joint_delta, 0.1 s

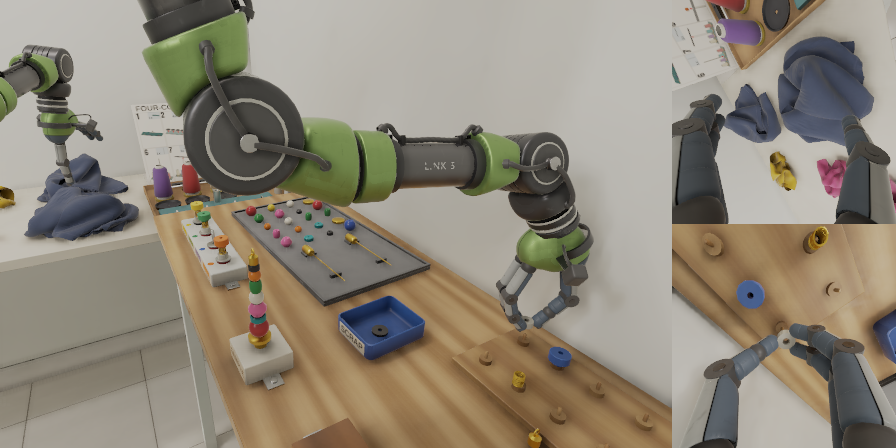R joints 47 12 75 -14 -54 -154, 408 -600 56, -4 8 -100, -38 92 9, 10, tips 0 -14 144, 12 14 146, -12 13 146. L joints 28 8 94 -6 -108 -8, 521 466 149, 49 27 -83, -80 -25 -55, 126, tips 0 75 145, 12 -74 147, -12 -74 147. Torso joints 812. Base. Camera -157 -542 419, 84 37 -40, 41 -91 1

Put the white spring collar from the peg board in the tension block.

R471458592502449495490t500508497i500493497m500494498 B500500500
